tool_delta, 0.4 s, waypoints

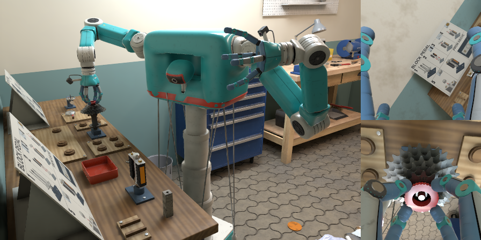R -420 365 1312, -1 100 0, 18 0 98, 36, tips 0 -24 124, 25 0 123, 0 26 123, -24 0 123. L 125 112 770, -100 7 -2, -2 4 100, 126, tips 0 73 123, 73 0 123, 0 -73 123, -73 0 123. Base. Camera 1397, -1 34 94, 100 2 0

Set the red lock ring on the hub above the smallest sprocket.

R500501502500500500485t500503499i496500499m500496499r505500498 L500500499500500500500 B500500500
